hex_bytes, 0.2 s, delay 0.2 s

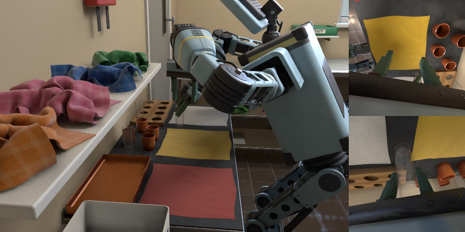R 11 430 1236, -57 82 -6, 11 0 -99, 38. L 31 311 1038, 0 100 0, -91 0 42, 59. Base. Camera 498, 0 34 94, 100 1 0

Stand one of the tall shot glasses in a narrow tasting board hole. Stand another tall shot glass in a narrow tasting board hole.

77C7F574F800800800B6080080080080080080076B800800800
